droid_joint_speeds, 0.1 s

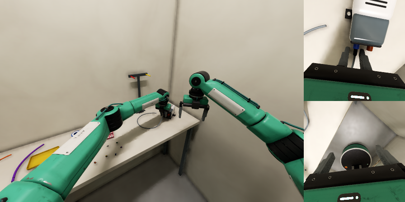R joints 86 20 -62 83 82 -116 61, 639 -85 1037, 0 0 -100, 0 -100 0, 110. L joints 86 10 -83 46 -103 78 -158, 837 86 887, 25 -6 -97, -24 -97 0, 26. Torso joints 550. Camera 146 21 1370, 86 21 -46, 23 -97 0

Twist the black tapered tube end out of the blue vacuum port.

[0.00, 0.00, 0.00, 0.00, 0.00, 0.00, 0.00, 0.00, 0.00, -0.01, 0.00, -0.03, 0.01, 0.00, -0.02, 1.00, 0.000]
